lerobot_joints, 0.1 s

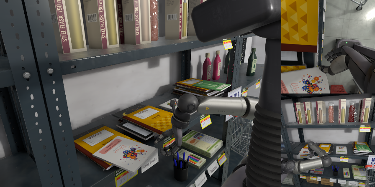R joints 124 80 72 130 102 78 9, 423 -170 25, 63 57 -53, -39 -35 -85, 27, tips 13 20 104, 18 59 105, 3 60 105, -10 60 102. Torso joints 593. Base. Camera 6 323 459, 68 -66 -32, -71 -70 -5
{"j1.pos": 124.4, "j2.pos": 80.0, "j3.pos": 72.1, "j4.pos": 130.4, "j5.pos": 101.7, "j6.pos": 77.7, "j7.pos": 8.5, "grip.pos": 33, "thumb_x.pos": 13.0, "thumb_y.pos": 19.7, "thumb_z.pos": 104.3, "index_x.pos": 17.5, "index_y.pos": 59.1, "index_z.pos": 105.4, "middle_x.pos": 3.2, "middle_y.pos": 59.5, "middle_z.pos": 105.4, "ring_x.pos": -10.5, "ring_y.pos": 59.7, "ring_z.pos": 102.1, "t1.pos": 593.4, "forward.pos": 0.0, "left.pos": 0.0, "turn_left.pos": 0.0}

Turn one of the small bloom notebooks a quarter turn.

{"j1.pos": 123.3, "j2.pos": 74.6, "j3.pos": 71.7, "j4.pos": 127.4, "j5.pos": 101.6, "j6.pos": 75.3, "j7.pos": 10.1, "grip.pos": 33, "thumb_x.pos": 13.1, "thumb_y.pos": 19.6, "thumb_z.pos": 104.3, "index_x.pos": 17.6, "index_y.pos": 59.0, "index_z.pos": 105.7, "middle_x.pos": 3.1, "middle_y.pos": 59.1, "middle_z.pos": 105.3, "ring_x.pos": -11.0, "ring_y.pos": 59.2, "ring_z.pos": 102.0, "t1.pos": 593.4, "forward.pos": 0.0, "left.pos": -0.2, "turn_left.pos": 0.0}
